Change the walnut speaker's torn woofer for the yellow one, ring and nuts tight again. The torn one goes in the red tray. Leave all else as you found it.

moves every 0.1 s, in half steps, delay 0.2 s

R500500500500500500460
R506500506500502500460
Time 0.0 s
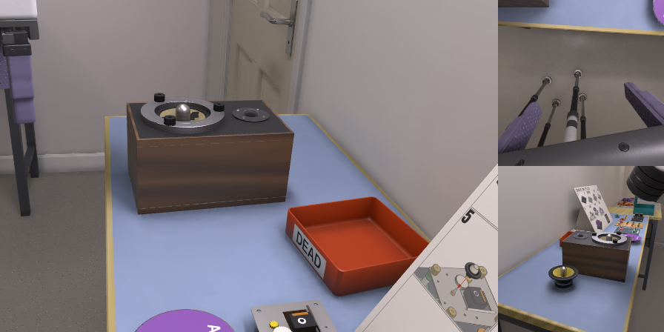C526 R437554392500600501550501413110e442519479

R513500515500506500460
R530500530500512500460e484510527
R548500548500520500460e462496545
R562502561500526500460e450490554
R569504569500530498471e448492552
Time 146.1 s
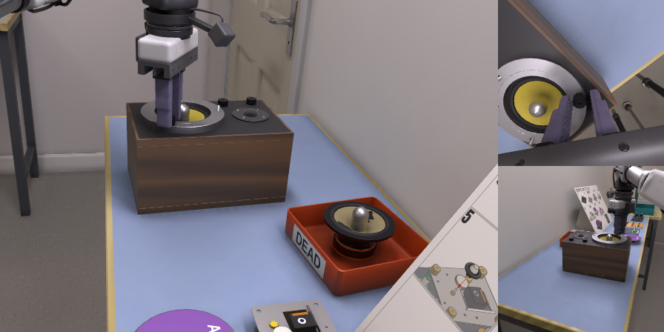C526 R477572432500600500474500403025e414532494

R500500500500406502500
R500500500500384502500
R500500502500380500500e479444488
R500500502500382498500
R500498500500382500500e492474493
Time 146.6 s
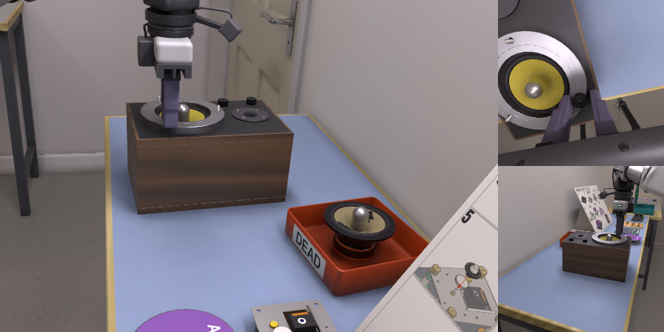C526 R477572431499600500543500410025e411522492

R500500500498380500500e496492498
R500502500498380500500e500502500
R500500500500382500500e500504502
R500498498500382500500e502500500
R500500500500380500500e500504502
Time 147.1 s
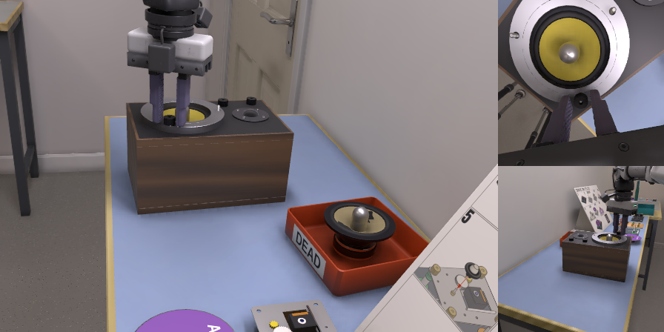C526 R476572432499600500600501500025e409518492

R500500500500380498500e496494500
R500500500500382498500e498498500
R500500500500382500500e500500500
R500500500498380500500e502504500
R500500500498380500500e498494498
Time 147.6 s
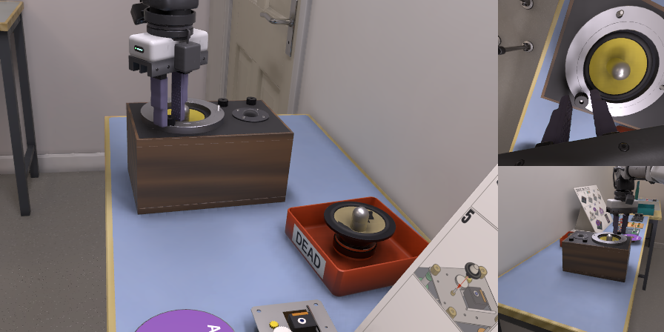C526 R476572432500600500544500590025e409518491

R500500500500380500500e498494498
R500500500500382500500e504510502
R500500500500382500500e500498500
R500500500500380500500e500496500
R500500500500380500500e502504500
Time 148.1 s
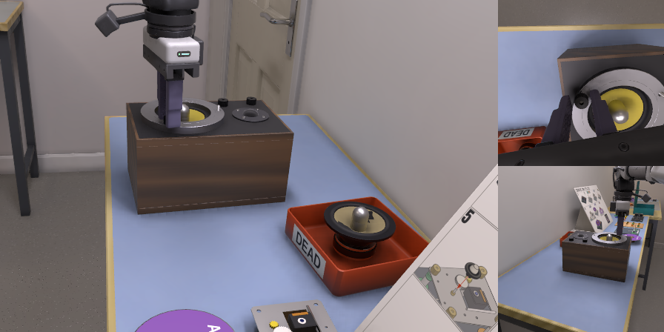C526 R477572431500600500438500579025e409518491

R500500500500390500500e502508502
R500500500500430500500
hold
R500500500
R500500500500500500500
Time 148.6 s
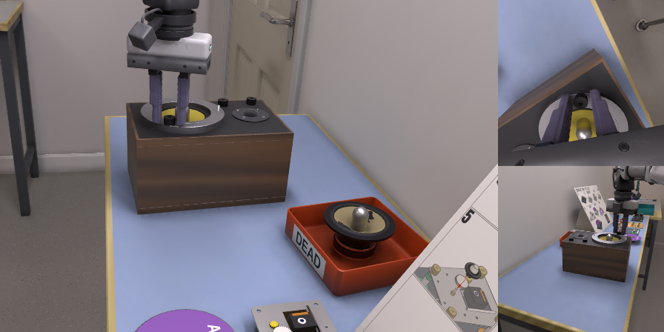C526 R477572432500600500400500503025e409518491

hold
R500500500
R500500500500500500475
hold
hold
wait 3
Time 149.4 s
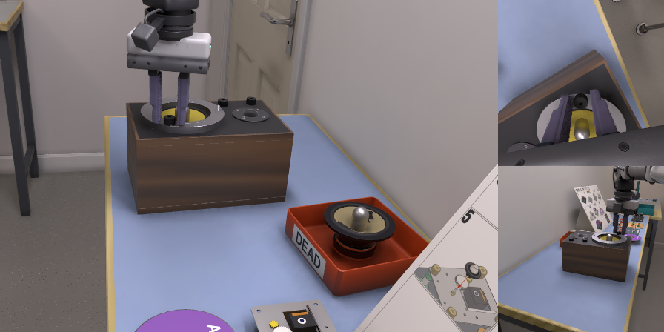C526 R477572431500600500400500503017e409518491

R500500500500508500500
R500500500500544500500
R500500500500584500500e513542511
R500500500500602500500
R500500500500606500500
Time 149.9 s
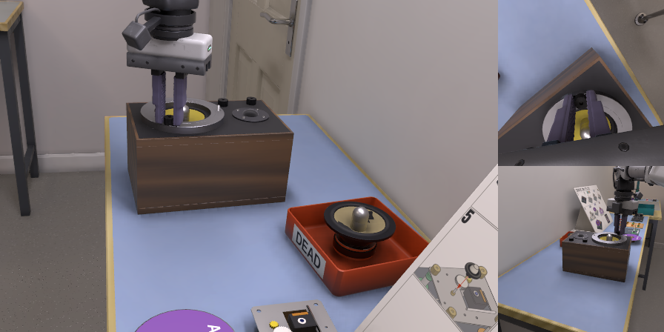C526 R476572432500600500406500535016e411522493

R500500500500606500500
R502500500500606500500e506510500
R502500498500606500500
R502500498502604500500e502498500
R502500498502606500500e502498500
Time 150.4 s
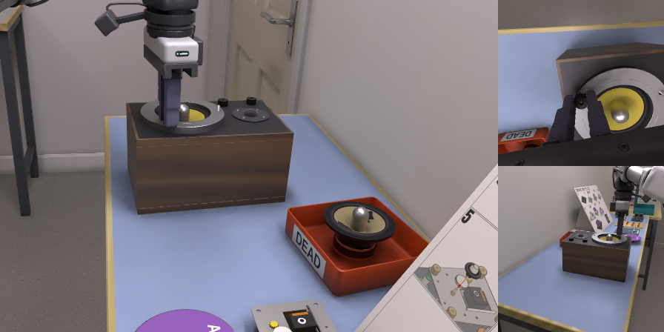C526 R476572432500600500478500598016e413530494

R502500498500602500500e496486498
R502500498500586500500
R502500498500568500500
R502500496500560500500e504508502
R502500496500558500500e496482498
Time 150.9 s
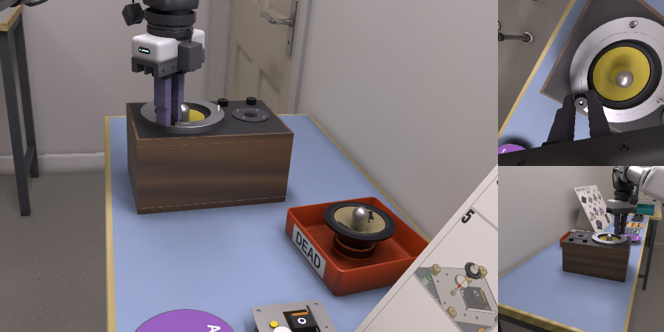C526 R476572432499600500559500581016e413530494

R502500496500556500500
R500500496500556500500
R500500496500558500500e506510500
R500500496500558500500e494482498
R500500496498558500500
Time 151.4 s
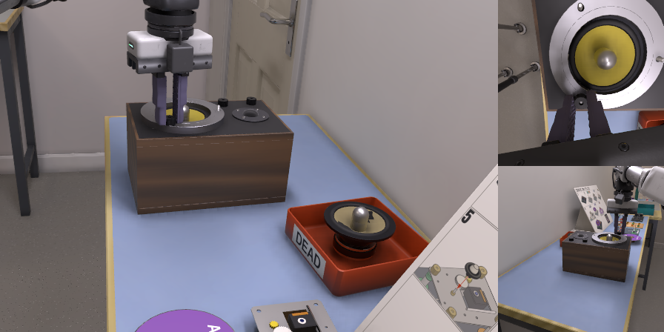C526 R476572432499600501592500539016e413530494

R500500496498558500500
R500500496500558500500e504510502
R500500496500556500500e496484498
R500500496498558500500
R500500500500488500500e502510502
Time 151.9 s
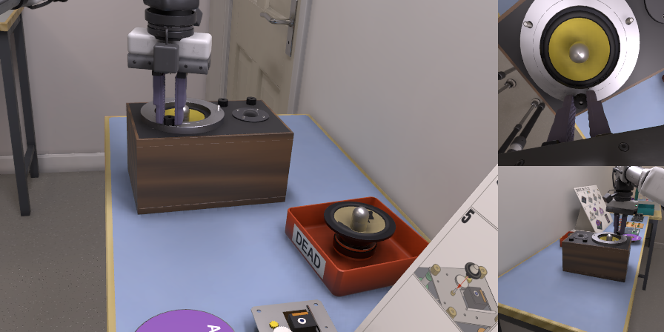C526 R477572432500600501599500486016e413529494

hold
hold
hold
hold
R500500498500512500500
R500500498500524500500e496486498
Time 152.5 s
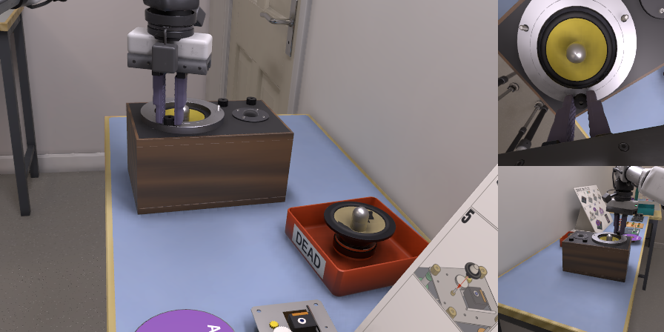C526 R477572432500600501600500491016e413530494

R500500500500530500500e490476497
R500500500500530500500
R500500500500520500500
hold
hold
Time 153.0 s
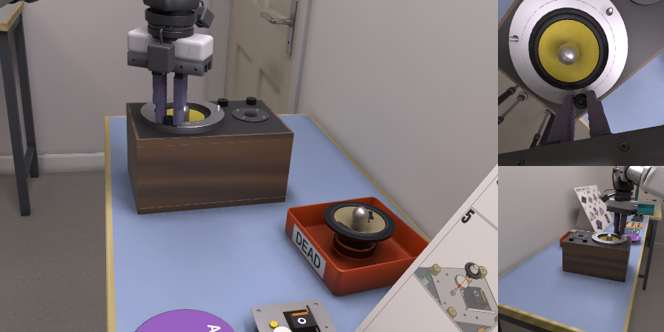C526 R477572432500600501596500470016e413528494

R500500500500502500513
hold
hold
hold
hold
hold
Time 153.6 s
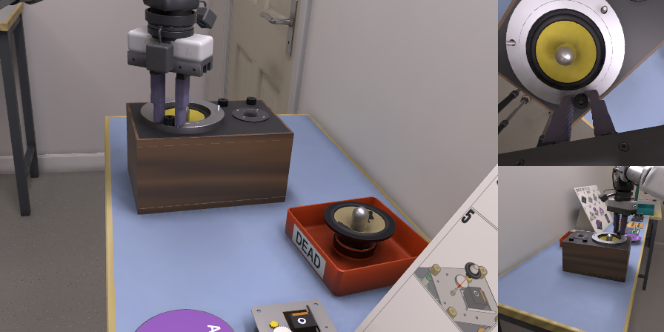C526 R477572432500600501595500469029e413528494

R500498500500498500500
R500494500500490500500
R500486500500480500500
R505478508500460500500
R511474519500440500500
R518480531500426500500e479458492
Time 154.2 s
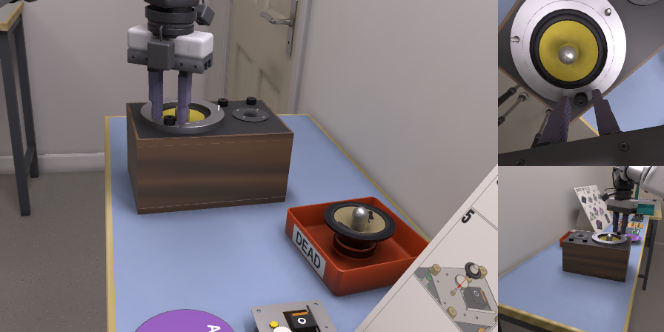C526 R477570432500600501598500480029e412525493

R525490542498418498500
R528498548500414498500
R528500548500414500500
R528500548500414500500e500506502
R528500548500414498500e502512504
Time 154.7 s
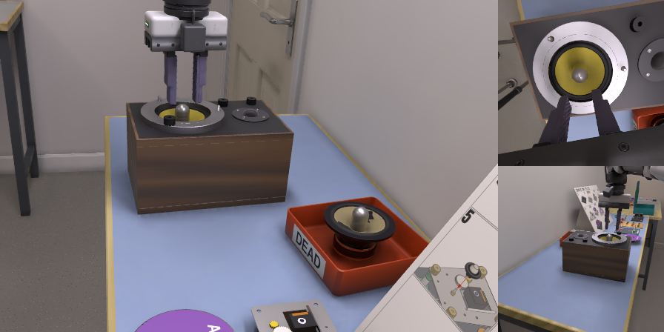C526 R483567442500600501586500551029e407515491

R528502550500414498500
R528500548500414498500e502500500
R528500548500414500500e510512503
R528502548500416500500e508502499
R525506542500422498500
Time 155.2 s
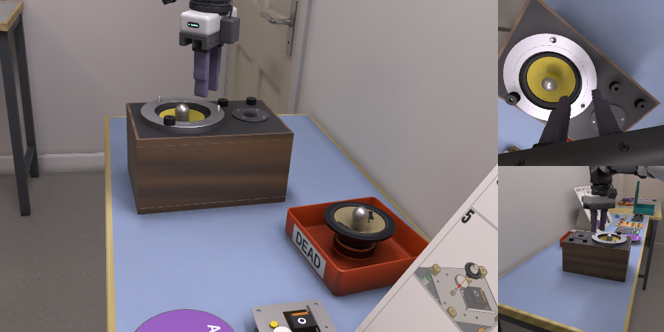C526 R491566455500600500522500598029e409518491

R519510534500432498500
R512512521500452500500
R507512509500470500500e506510502
R502508502e504516506
R500504500502496500500
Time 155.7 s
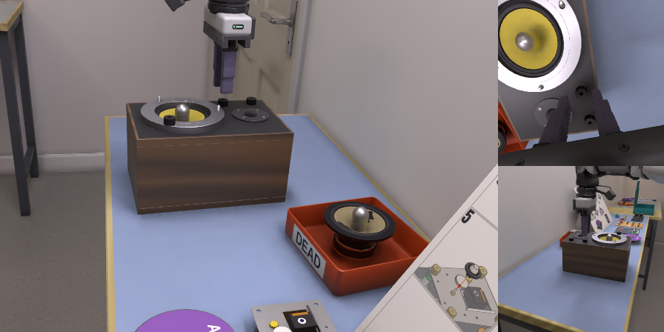C526 R496569464500600500462500593029e410517491

hold
hold
R498510500
R498520498
R500524498
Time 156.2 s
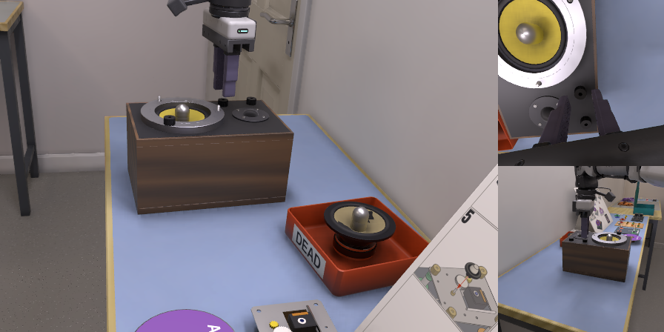C526 R496570464500600500458500591029e410518491

R500522498
R500512498
hold
R500500500
R500500500498500500480
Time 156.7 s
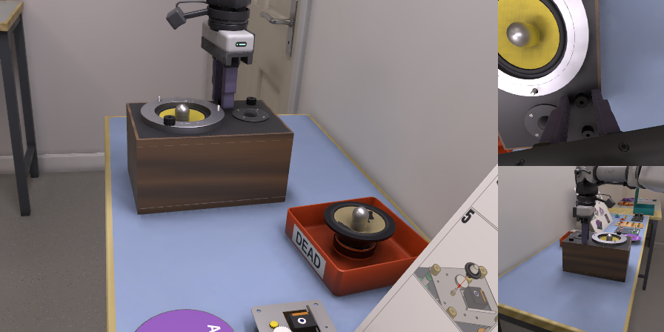C526 R496575464500600500458500591029e410520492

hold
hold
hold
hold
hold
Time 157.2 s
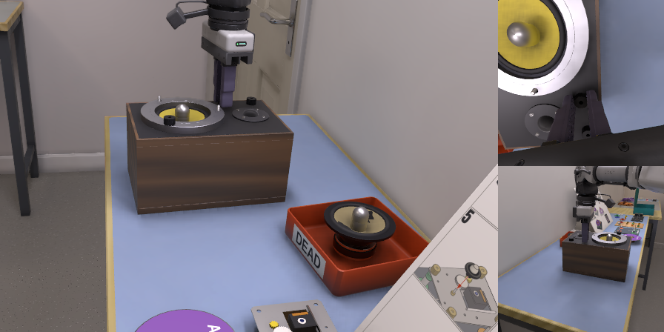C526 R496575464500600499458500591017e410520492

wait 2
R500494500500490500500
R498484500500476500500
R494470500500452500500e492488497
R486462497500432500500e488492499
R471464490500418500500e474482498
R457470485500410500500e466490503
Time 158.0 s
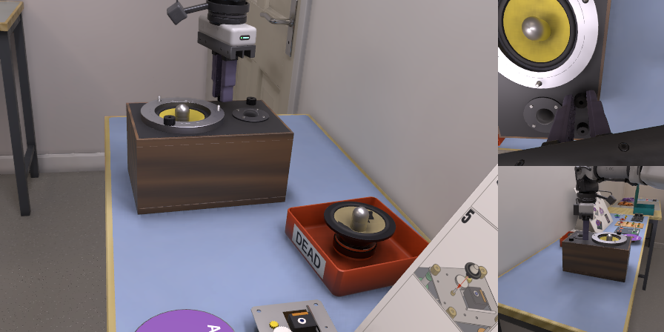C526 R495570464500600499436500577017e409518491

R449478484500408500500e458492505
R445488484498408500500e457504509
R443496482498406500500e454498504
R445500482498408502500e456498503
R449500482500414502500e462498501
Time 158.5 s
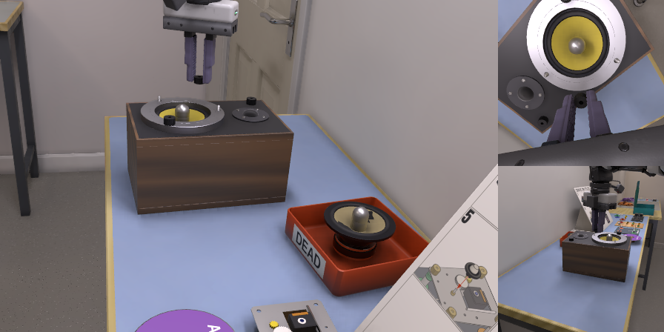C526 R482564460501600500400501503017e397516493

R455500485500422500500e460490497
R467500489500444500500
R478498494498466500500
R490500497498484502500
hold
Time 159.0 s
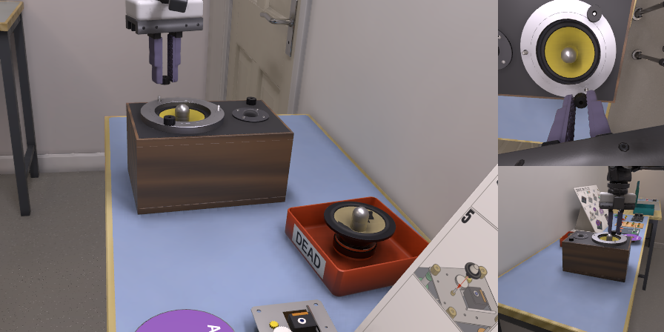C526 R470564456500600500420501440017e387513492

hold
hold
hold
R498504502
R498508502
R498510502
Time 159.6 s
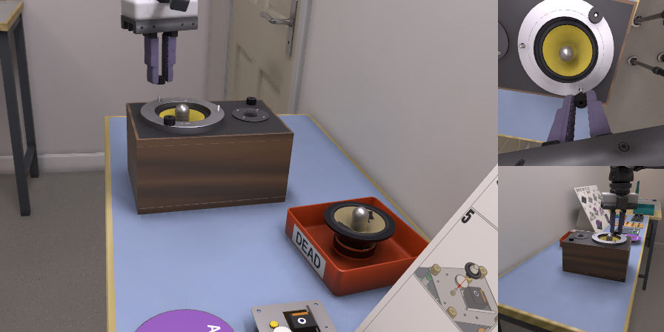C526 R470564456500600500423499437017e387513492

R500512500
R500512500
R500512500
R500512500
R500510500
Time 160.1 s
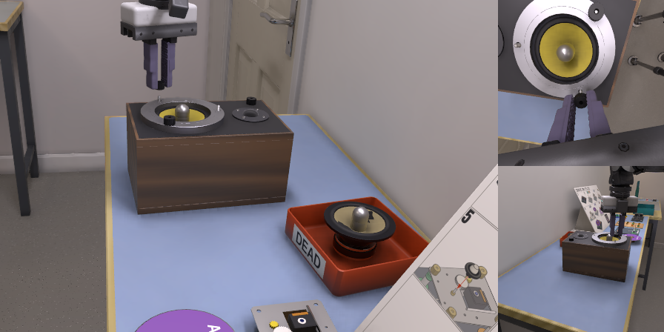C526 R469567456500600500423500437017e387514492

R500510500
R500510500
R500512500
R500512500
hold
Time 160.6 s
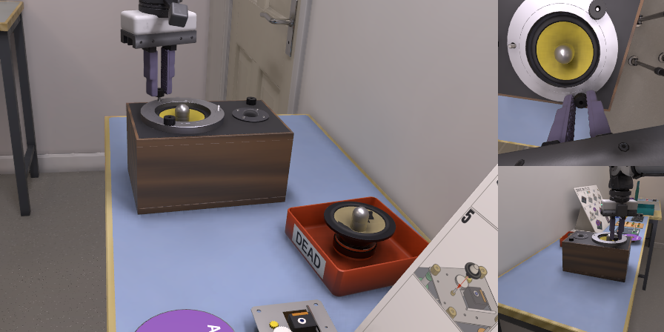C526 R469570456500600500423499437017e387515493

hold
R500502498500548498500
R500502498500598500500e509548519
R500502498500618500500
R500502498500620500500
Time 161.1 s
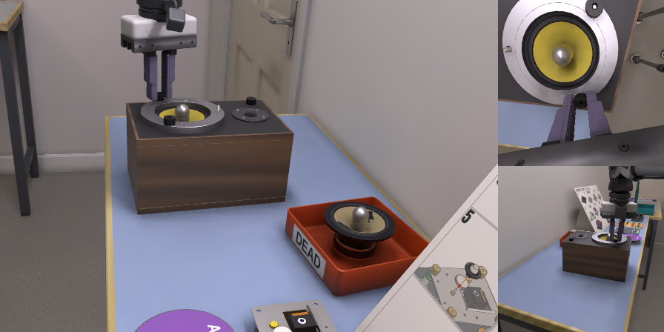C526 R469571456500600500410500457017e388520494

R500502498500620500500e517552513
R500500498500620500500e506524506
R500500498500622500500
R500500498500620500500e498496500
R500500498500620500500
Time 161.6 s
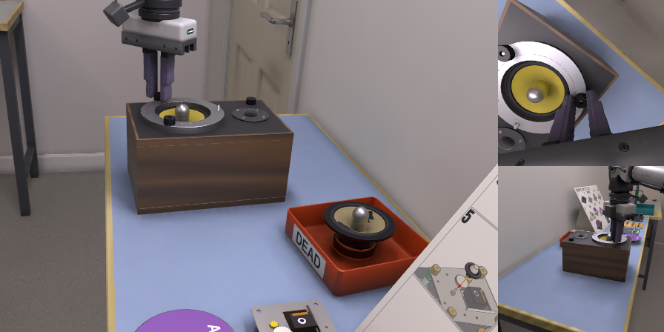C526 R469571456500600500422500563017e391530497

R500500498500620498500e496498500
R502500498500620500500e500498500
R502500498500620500500e500492498
R502500498500620500500
R500500498500618498500e500498498
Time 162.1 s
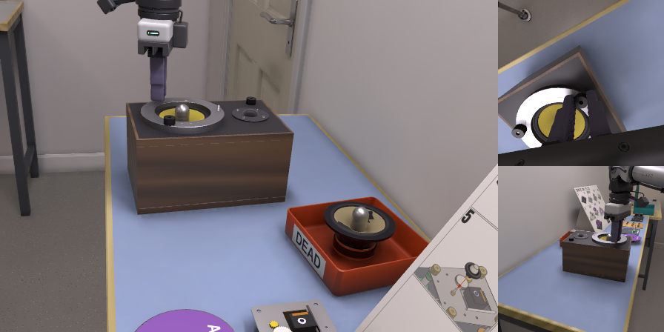C526 R469571456500600500523500597017e390529497

R500500496500618498500e498500500
R500500496500620500500e500492498
R500500496500620500500
R500500496500620500500e500498500
R500500496500620500500e502500500
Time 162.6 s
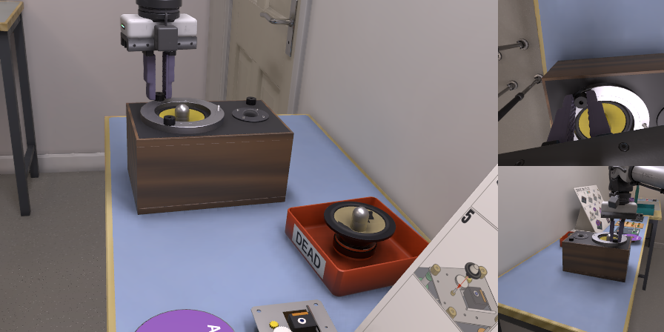C526 R469571456500600500598500522017e390530497

R500500496500620500500e498496500
R500500496500620500500e502508502
R500500496500620500500e498496500
R500500496500620500500e502502500
R500500496502610500510
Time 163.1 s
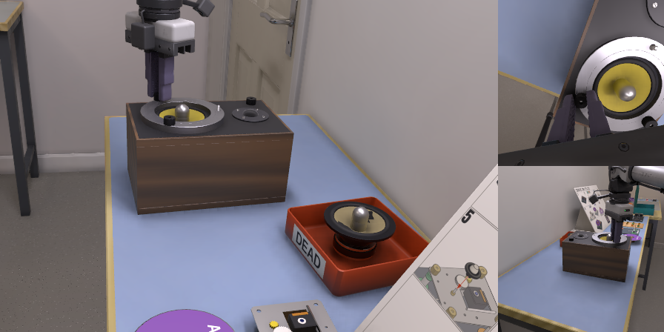C526 R469571456500600500562500421017e390529497

R500500496500570500509
R500500498500526500500
hold
R498500500500490500500
R498500500500448500500
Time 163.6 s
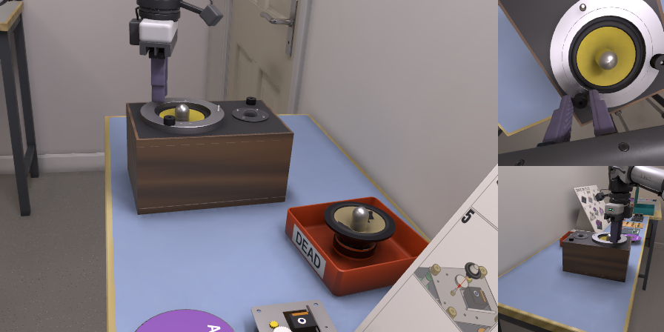C526 R469571456500600500501500400026e392532498

R500500500500406500500
R500500500498386500500
R500500500498382500500e483450487
R500500502500380500500
R500500502500380500500
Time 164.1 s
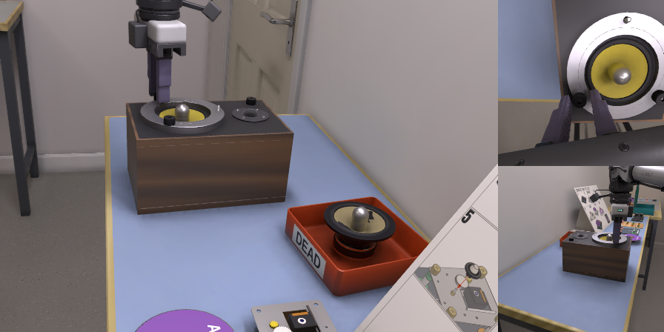C526 R469572456500600500566500425026e389523495

R500500500498380500500e494486496
R500500500498382498500e498510504
R500502500500382500500e498502502
R500500500500380500500e502502500
R502500498500380500500e500498500
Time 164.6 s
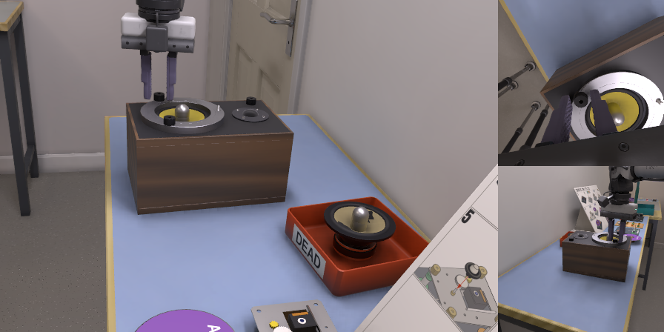C526 R469572456500600500596500526026e387518494

R502500500498382500500e500504502
R500500500500382500500e498494498
R500500500500380500500e498498500
R500500500500380500500e496500502
R500500500500382500500e500498500
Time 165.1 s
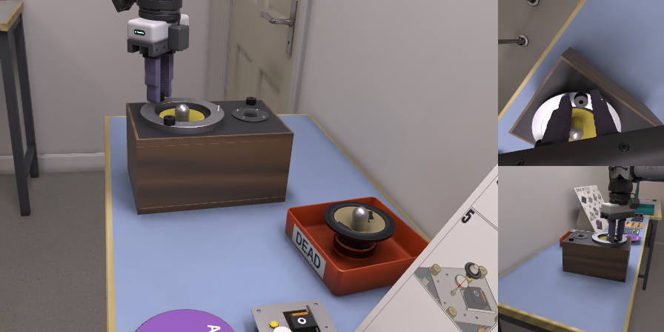C526 R469572456500600500518500598026e387518494

R500502500500382500500e500504502
R500502500500380500500e498498500
R500500500498380500500e500504502
R500500500500380500500e498502502
R500500500500382500500e500502500
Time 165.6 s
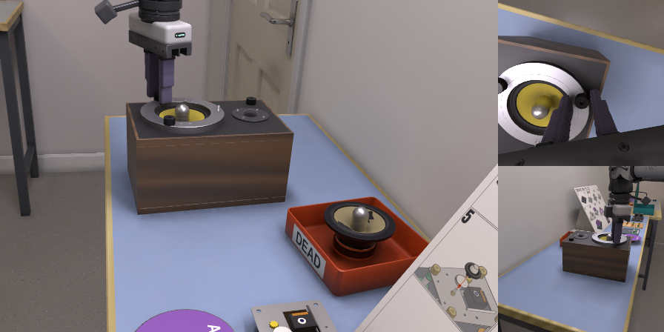C526 R469572456500600500419500559026e387518494

R500500500500390500500
R500500500500430500500
R498500500500474500500
hold
hold
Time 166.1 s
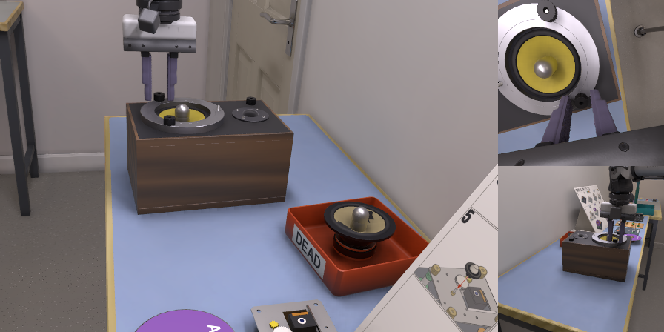C526 R469572456500600500403500476026e387515492

R500500500500502500484
hold
R500500500500500500500
hold
hold
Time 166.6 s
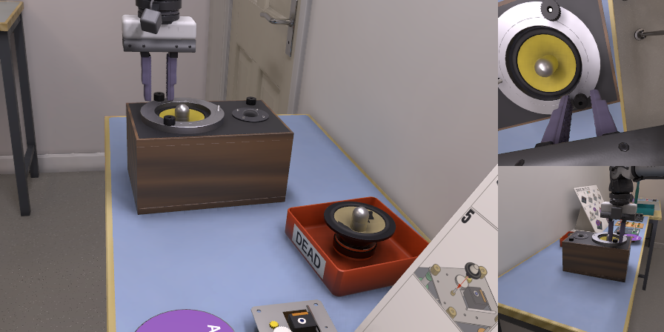C526 R469572456500600500403500476026e387515492

R500500500
R500500500500508500500
R500500500500550500500e507530513
R500500500500594500500
R500500500500614500500
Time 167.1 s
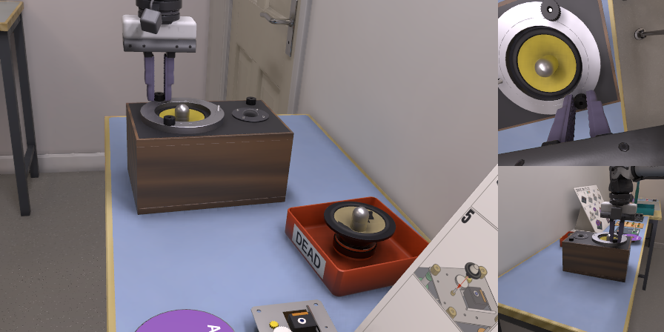C526 R469572456500600500401500483016e387518494

R500500498500618500500
R502500498500620500500e515550513
R502500498500620500500e508524507
R502500498502618500500e504512504
R502500498502618498500e496494500
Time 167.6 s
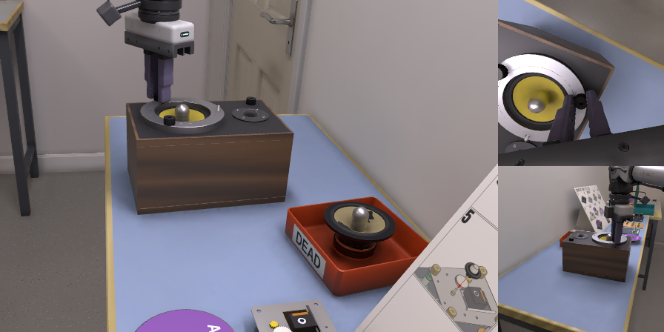C526 R469572456500600500438500579016e390529497

R502500498500620500500
R502500498500620500500e502502500
R502500498500620500500e500500500
R502500498500620500500e498496500
R502500496500620500500e498500502
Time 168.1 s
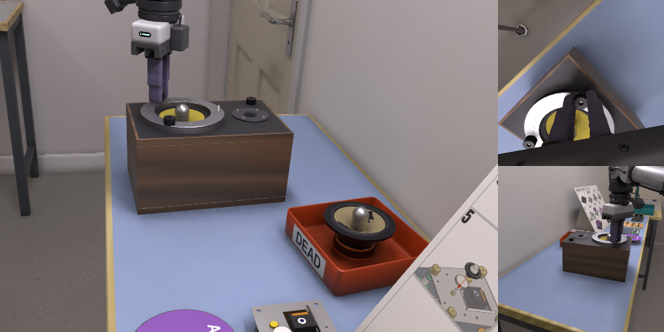C526 R469572456500600500544500590016e390529497

R502500496500618500500e500496500
R502500496500618500500e502500500
R500500496500620500500e500500500
R500500496500620500500e500500500
R500500496500620500500e500494498
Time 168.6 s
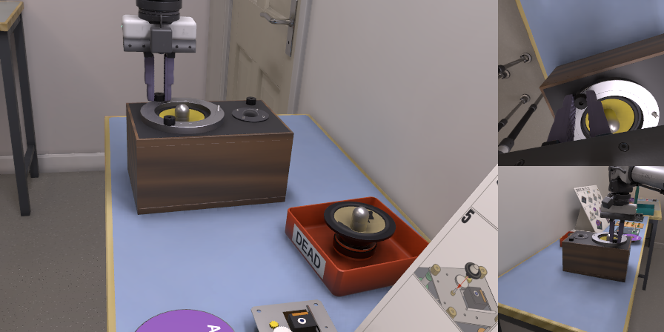C526 R469572456500600500600500500016e390529497

R500500496500620500500e502500500
R500500496500620500500e498496500
R500500496500620500500e504498498
R500498496502610500510
R500498498502570500509
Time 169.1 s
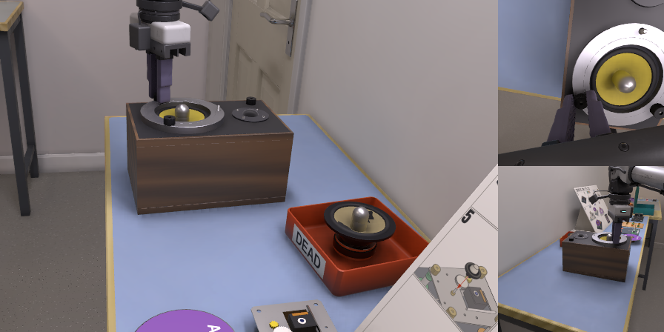C526 R469572456500600500543500410016e390529497

R500498498500526500500
R500500498
R500502500500490500500
R500502500500450500500
R498500500500406500500
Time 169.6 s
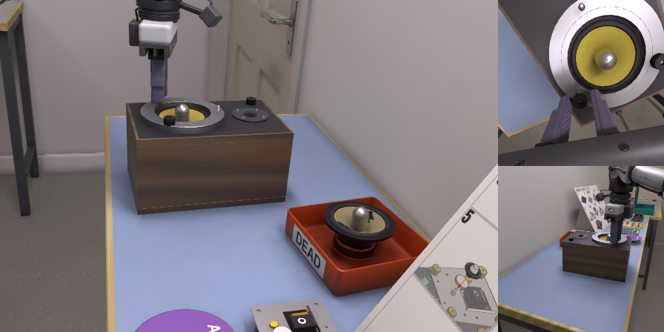C526 R469572456500600500502500400025e391532498

R498498500500384500500e487450487
R500500500498380500500
R500500502498380500500
R500500502498382500500e491468489
R500498500500382500500e494480494
